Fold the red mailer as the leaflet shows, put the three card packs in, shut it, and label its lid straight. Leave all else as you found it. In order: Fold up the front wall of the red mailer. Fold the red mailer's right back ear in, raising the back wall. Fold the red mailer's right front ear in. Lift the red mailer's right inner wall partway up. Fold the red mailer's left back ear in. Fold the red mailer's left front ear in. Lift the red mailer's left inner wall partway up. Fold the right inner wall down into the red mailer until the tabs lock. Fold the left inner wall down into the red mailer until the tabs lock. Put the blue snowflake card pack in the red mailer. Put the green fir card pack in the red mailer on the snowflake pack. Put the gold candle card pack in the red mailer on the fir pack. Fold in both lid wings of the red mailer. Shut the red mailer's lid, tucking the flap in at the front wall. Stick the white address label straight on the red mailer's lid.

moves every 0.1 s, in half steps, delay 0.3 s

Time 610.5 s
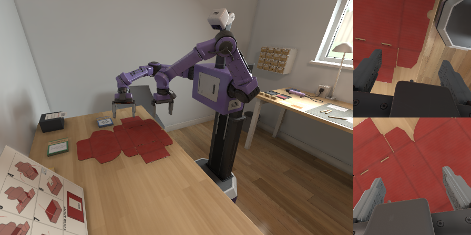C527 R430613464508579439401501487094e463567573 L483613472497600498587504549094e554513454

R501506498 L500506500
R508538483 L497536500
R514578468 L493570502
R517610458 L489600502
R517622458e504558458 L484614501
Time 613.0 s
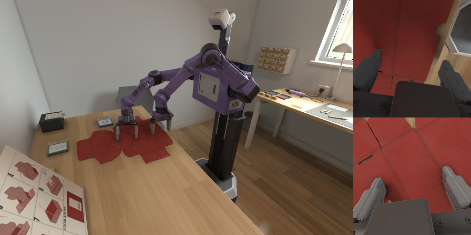C527 R434643455508578438401500488094e464581563 L480640473496600498587504549094e539527457

R502516501 Le499538419
Le501544416
L498508496500496500500e500544430
L500520493499486502500e497532460
L502530491499482502500e492522487
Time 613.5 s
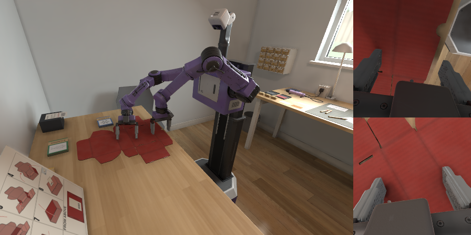C527 R434643455508578438401500488094e464581563 L480641473497600498587504549094e539530447

L501532496499484502500e492514501
L494526495
L483516490
L476508485502500501500
L478504486505500504500
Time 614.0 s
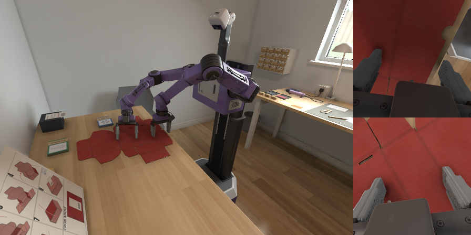C527 R434643455508578438401500488094e464581563 L481645472496600497583505556094e538537439

L484502491512502511500
L488500493526504522500
L486498495532512527500
L483496500528522523500
L482492501510528520500
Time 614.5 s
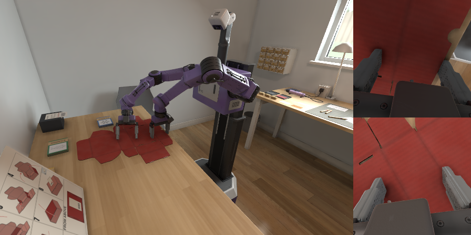C527 R434643455507578438401500488094e464581563 L479645471495600501583504556094e538539437

L483482500491520518500
L484470498476510522500
L484458498468502526500e507420570
L484448495463496529500e508406602
L482444491454490531500e508406632
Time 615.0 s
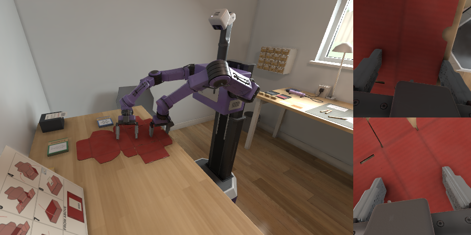C527 R434643455507578438401500488094e464581563 L478644472483598514589509545094e543541428

L480442487453484529500e511414641
L478444483459484531500e517430633
L474450481471486528500
L467460477484492521500
L459472474492496514476
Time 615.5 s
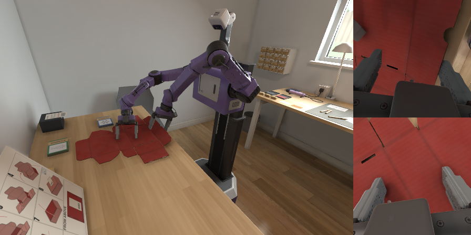C527 R434643455508578438401501488093e464581563 L476634471466593486583537542094e544524447

L450482470493498512500
L453490472493500512500e490510503
L466496482e490516477
Le490524447
Le491530428
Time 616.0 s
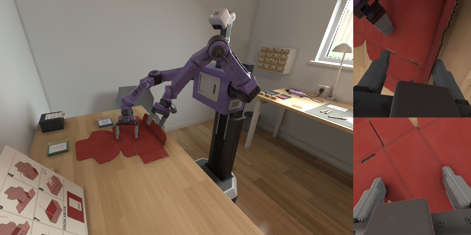C527 R434643455507578438401500488094e464581563 L470627467455586475575551542071e547518458

L487506490496500509476e489530444
L476514485491500518500e483524482
L466528479485500526460e473524519
L461540478484500528481
L464552481486500525495
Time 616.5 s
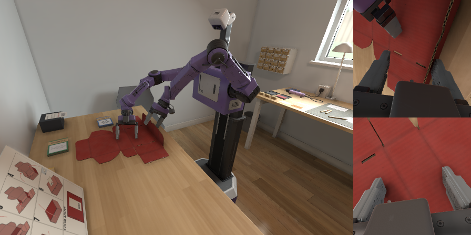C527 R434643455507578438401500488093e464581563 L467627465452584473573555540053e545523449

L468556483491500518500
L475552486494500511500
L483542490
L494524495504500491509
L512492504516498469500e521480476
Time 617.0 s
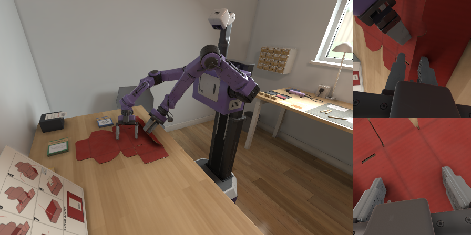C527 R434643455507578438401500488094e464581563 L460634462439572466563570535023e539529453

L546480522529498445519e539474442
L585482547542500424500e540494405
L589488552543502427500
L566496542533504447500
L532500524519502472500
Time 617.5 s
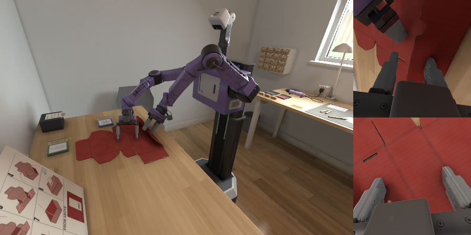C527 R435643455508578438401500488094e464581563 L463633463451582470571557540044e539528451

hold
hold
hold
hold
L507514498498502506500
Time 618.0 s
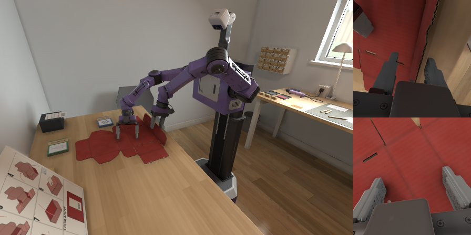C527 R435643455508578438401500488094e464581563 L474632469476596486584528547044e543530439

L512524497494502511500
L514524495494502511500
L508516496497500508460
L501508498499500502460
L498504499500500500470
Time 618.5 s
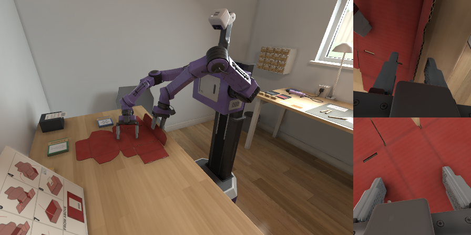C527 R435643455508578438401500488094e464581563 L475633469473595485583530546044e543529440

hold
R496508502502502497460
R491470516502510474460
R487424533504522448460e495482516
R489384557501530426483e491476536
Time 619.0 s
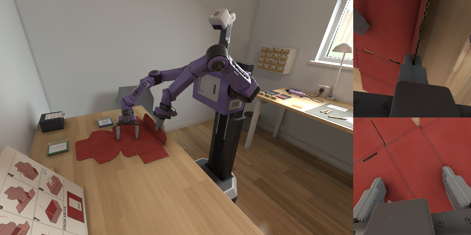C527 R435643455508578438401500488094e464581563 L476635469470594484582534546002e544528442

R491362576501534416500e493470552
R494364591501536413500e494470568
R495368599501536413500e495474574
R495378606502536411500
R495388616502536411500
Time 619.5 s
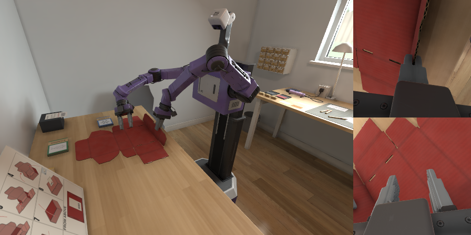C527 R433630462524574437405532502047e463577568 L476635469470594484582534545002e544527442

R494406628502536411500
R491422638501534413500 L501500498
R489438647501534413500 L508486496506502502500
R488446652500534414500 L516468492512506504500
R490452653500534414500 L524450488516508505500
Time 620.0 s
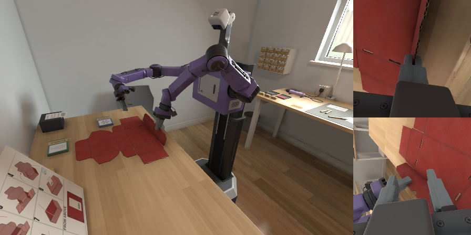C527 R431605486546551427448582525047e463573585 L476635469470594484582534545002e544527442

R493454645500532420500e547510603 L534444485519512504500
R495466606500522440500 L541442486520512503500
R497480560499512464500 L545444484522514504500
L546444482522516504500
L550446480520518503500
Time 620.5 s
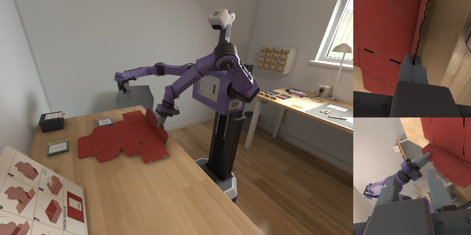C527 R429595515548524416507595530047e470573607 L480628467468594493584532544002e551525434

L552450481519520502500e589526419
R503506500 L554456485517520500500e584532428
R505546496 L555472487510520500500e576532439
R507594488 L554486488506520499500
R510632483 L539496492
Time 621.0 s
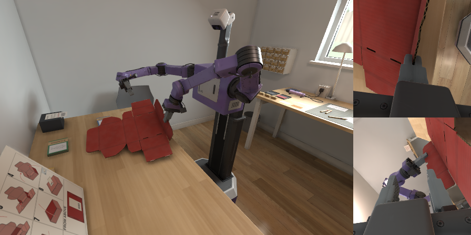C527 R429593520548518414517594530047e473574612 L489617464466593511588528538002e568525418

R509640482
R507606488 L508500499
hold
hold
R503506500
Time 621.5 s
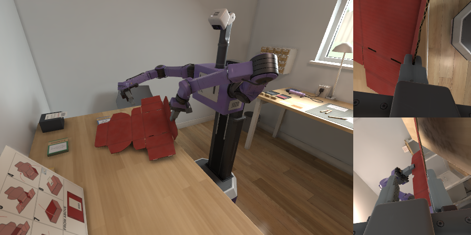C527 R430613518548518414518594530047e472579609 L497614462467593517592527530002e580530409

hold
hold
hold
hold
R500498500
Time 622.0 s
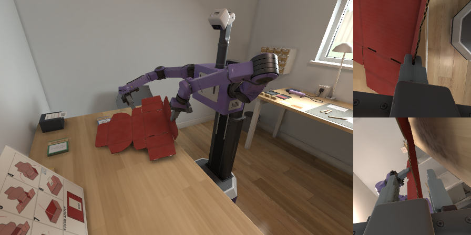C527 R431618517548518414517594530047e471581607 L498614462468593517592526529002e580530409

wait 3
R513504472500500503500
R527510448499498504500
R541514423497498508500e493514482
R540514420495498506500
R530512440
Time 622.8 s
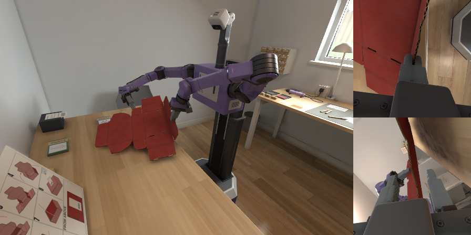C527 R431618517548518414517594530047e471581607 L498614462468593517592526530002e580530409

hold
hold
R501500498
hold
R500500500500500500460
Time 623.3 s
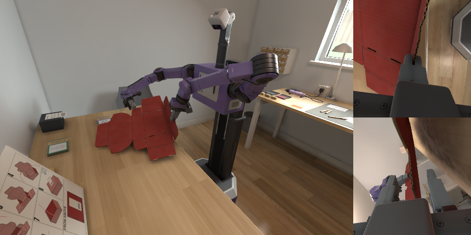C527 R437620504548518414514595528047e470583604 L498614462468593517592526530002e580530409

R500500500500500500460
R500500500500500500468
hold
hold
hold
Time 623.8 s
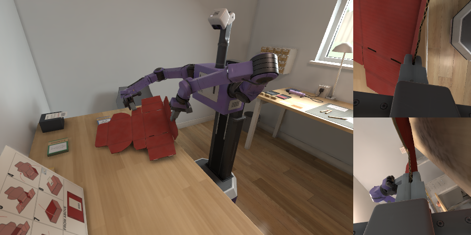C527 R437620503548518414514595528002e470583604 L498614462468593517592526530002e580530409

R492494491489490527500 L496500502498496503500
R482490484476480555500 L492500501494492505500
R477486478467472577500 L488500503490490507500
R478486476463468585500 L486502502490490507500
R481486478461468588500 L486502505492488507500
R486486479461466588500 L486502505494488508500
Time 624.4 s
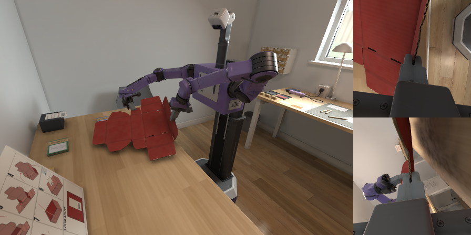C527 R436620503550520415502597524002e469584602 L497614462466593516591528531002e579529410

R489488482460466590500e492506471 L486502505494488508500
R493490482460466590500 L485504504493488510500
R495494486458466589500 L485504504491488508500
R497496488459466587500 L485504504491490508500
R500498490459466587500 L486502505491490508500
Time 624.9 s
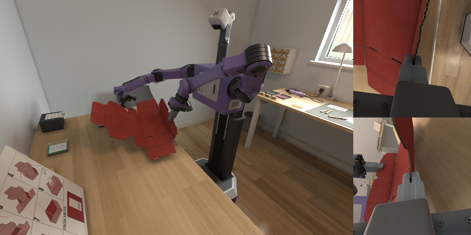C527 R432617498553529420441580489002e466584594 L494615463461592506587534536002e575524416

R502500491459468587500 L486504505491490508500
R505504494456468587500 L485504506491488508500
R504508495456468587500e510518517 L485504506491490508500
R504512498456470587500 L484504505491490508500
R503516500456470587500 L484504505490490510500
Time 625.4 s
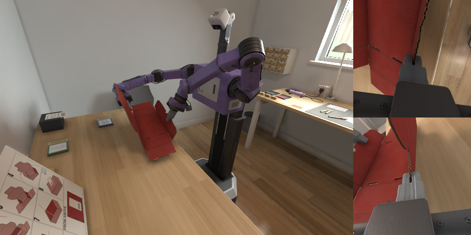C527 R431616495551537422414526457002e466584593 L492616464457590497582540540002e571519423

R503520500456472587500 L484506505488490509500
R503522500460474583500 L485506506490490507500
R502518501470482560500 L489504504492492507500
R500512500484492531500 L493502502498496503500
R495510496496508495500 L493508500501498496500
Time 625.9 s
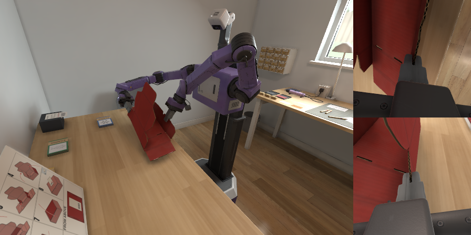C527 R432619495543541419428461442002e468588597 L488617465453588488577547543002e566515432

R490510493505520466500 L492518497506498489500
R486512489511530448500 L490526497509498484500
R484514488515534441500e502508497 L490530497509498482500
R484514488519538439500e502506501 L488530499509498482500
R485512486520540440500 L490530497509498482500
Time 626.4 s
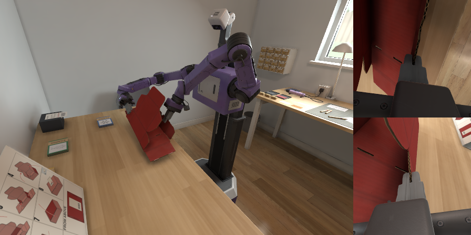C527 R431621494538537416432450447002e470590599 L487619465456589486577546544002e562516435

R485512486523540442500 L490530497509498482500
R485512486528540443500 L488530496510498480500
R486512485531540446500 L488532496510498480500
R488512486533540450500 L488532496510498480500
R491516488525536464500 L488530496508498483500
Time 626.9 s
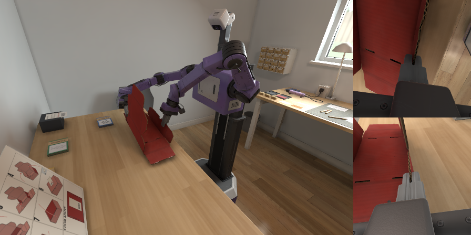C527 R428624492530534411407489465002e470591600 L485626464468594492582532548002e557522430

R495520494515532476500 L490526497505500484500
R500526497510528487500 L488524496502500484500
R500524500506524492500 L490524497501500486500
R500520500504516495500 L491518498501500488500
R500510500502508497500
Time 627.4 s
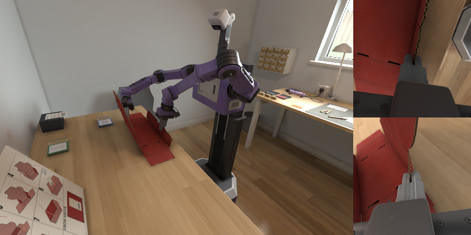C527 R426627489517542411402520491002e469587601 L482632464481598498585517550002e552530427

R500506500
hold
hold
R519522504507474528540 L495508496503500490500
R536544509512448554540 L491508496503500480500
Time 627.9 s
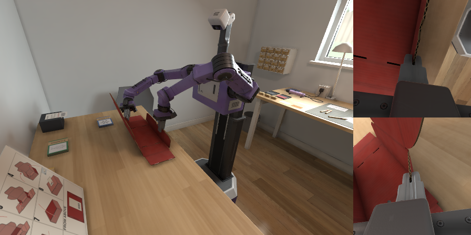C527 R426630490510543410403524501002e470587603 L481633464488599498586512550002e548534428

R548556513533428570521e489496474 L490508497504500478500
R548554513554426571500
R549538512565442564500
R551524506567460558500
R552512491567482553500
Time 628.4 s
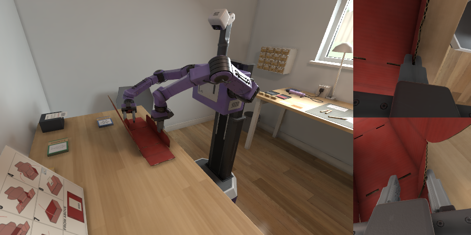C527 R430635491518551416402503481044e470587602 L480634463496600498587504549002e545536428

R548506473569500552500e476428432
R538500456562510547500
R525500444551514541500
R509498439539512532500
R497498440529510522500
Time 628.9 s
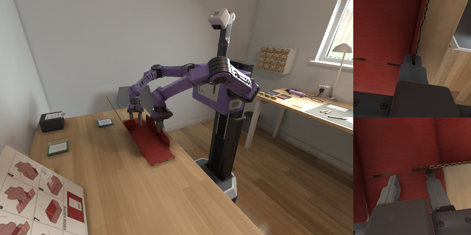C527 R441641490505590457415481451044e465576593 L480634463498600500587502550002e545537428

R493498457
R496500482506502502500
R498500529484496488500
R495498574470492477500e506534622
R479494607486496475500
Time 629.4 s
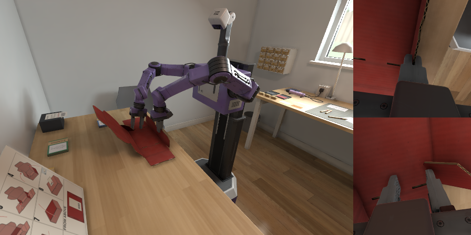C527 R442641480486597479415477452044e463567572 L480634463498600500587502550002e544537429

R466488622513500480460
R472486629533502480460
R490492636536502479465e513482555
R524498634526502482500e522488580
R556500622e530498593
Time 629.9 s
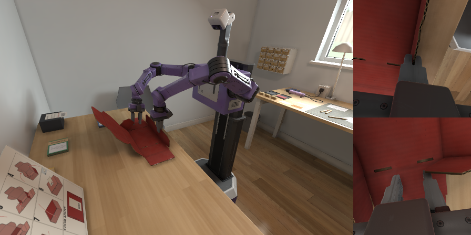C527 R439639495498597474414485451020e464570587 L480634464498600499587502550002e545537428

R583500593506500495500e534500594
R597500558
R591500509 L501504498500500500500
R574502465
R538502443
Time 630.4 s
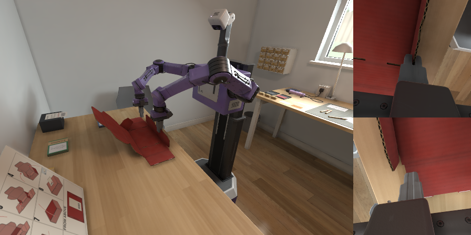C527 R447639519506599487413499451000e468567602 L480634463498600499587502550002e545538429

R506502439
R472502444
R454502448e480504440
R453500439e481506433
R464500428e483504430
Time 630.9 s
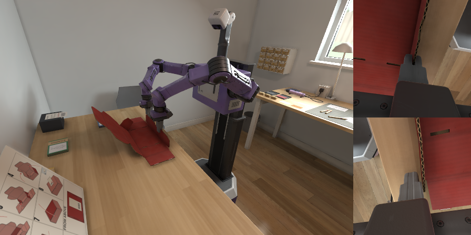C527 R456639513507599488413500451000e468566601 L480634463498600499587502550002e544537429

R483500420e485502424
R500500417e488500426
R517500425e492498434
R530500437e495498446
R541500453e497498460
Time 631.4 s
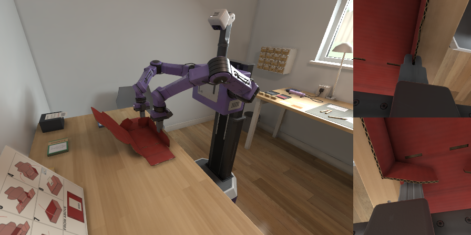C527 R450639500507599488413501451000e464567587 L480634463498600499586502550002e545537429

R544500465e499496474
R534500481e500496487
R516502495e500502497 L500504500
R480500520
R450500540
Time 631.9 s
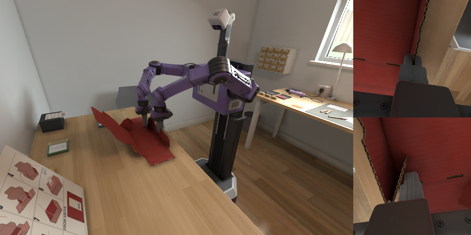C527 R456639489507599488413500451000e463566577 L480634463498600499587502550002e545537429

R449500541
R467500527
hold
R496500502
hold
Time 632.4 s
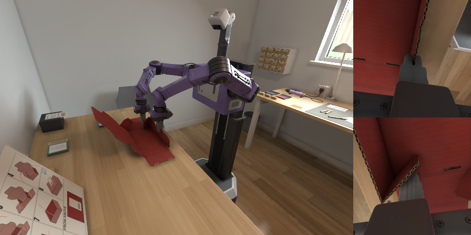C527 R451639493507599488413500451000e463566580 L480634463498600499587502550002e544537429

hold
hold
hold
R473492529502532494500
R445484559504564488500e506492545
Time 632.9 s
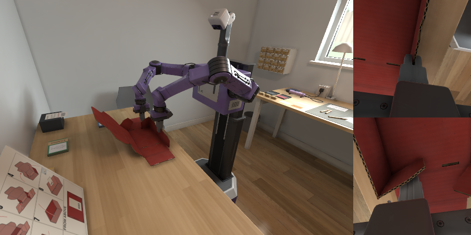C527 R450639494507599488413500451000e463566581 L480634463498600499587502550002e544537429

R429478577503594480500e510490563
R433478575503606472500e511490556
R443480562501610468500e511490548
R449480554501612466500e512490544 L500504500499500502500
R451480551499612464500e513492545 L504504501494500511500
R450482553498610463500e513496545 L508506503487500520500
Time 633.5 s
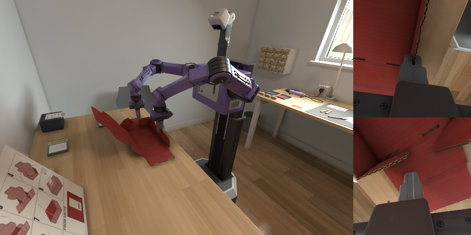C527 R443637502509599487402507482000e464565589 L480634463498600499587502550002e544537429

R447488560493606460500e517506553 L512506507481500531500e516454525
R444498568485598454500 L515508506479500537500e515446539
R442516577466572449500 L516506505485500534500e517450538
R445536579449542449500 L513504502494500528500e518460526
R462552557447520460500 L511500498507500520500e525476496
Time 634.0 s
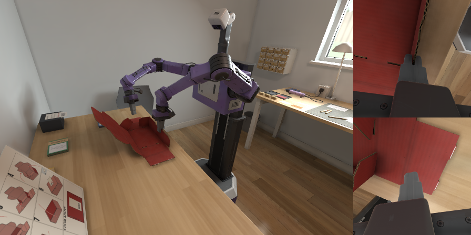C527 R432632515519594473426532560000e467564598 L480634464489599494586512550002e546533430

R483558522456508472500 L509496494515500516500e531490473
R511546476466502482500
R528524446472500487500 L506498495511500506500
R531494443469500484500
R526468452464500481524
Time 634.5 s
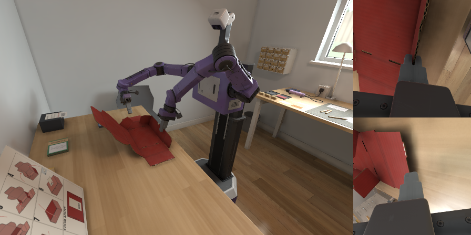C527 R423639528534574442464567564000e470574606 L483634464470595490582531549002e550526434

R522452461458500476500
R524450458455500473540
R532466444460500477526
R539482429468500483511
R547496418
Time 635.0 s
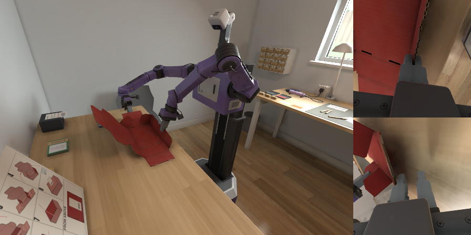C527 R427638518542554427473584547024e469579604 L483633464468594492581531549002e552525432

R547502418492500497500
R536502439500500500500 L500504500
hold
hold
R501500496
